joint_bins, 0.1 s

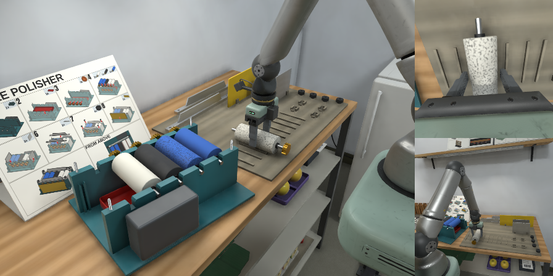R joints 18 38 8 120 -12 23 -1, 467 -87 862, 0 0 -100, 0 -100 0, 66. Torso joints 573. Base. Camera 35 725 1408, 53 -67 -52, -79 -61 0

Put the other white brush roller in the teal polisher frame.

128 128 128 128 128 128 128 61 128 128 128 128
